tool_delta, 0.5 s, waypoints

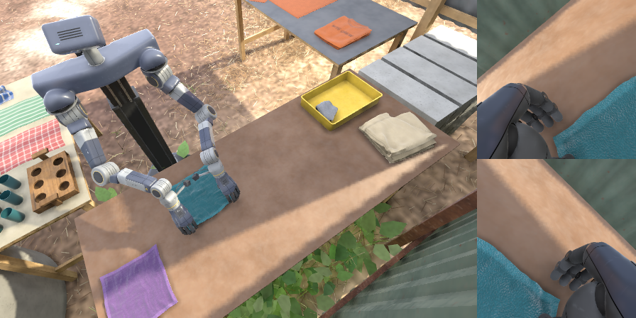R -325 1119 369, 2 100 -3, 62 -4 -78, 45, tips 15 17 124, 21 76 125, 4 77 125, -13 77 122, -28 79 109. L -157 1119 498, 1 100 -3, -58 3 81, 44, tips 15 -17 124, 21 -76 126, 4 -77 125, -13 -77 122, -28 -79 109. Base. Camera 1959, -8 84 54, 100 9 0

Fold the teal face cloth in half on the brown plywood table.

R500504520501500500499t500500500i500500500m500500500r500500500l500500500 L499497519499500500499t500499500i500500500m500500500r500500500l500500500 B500500500
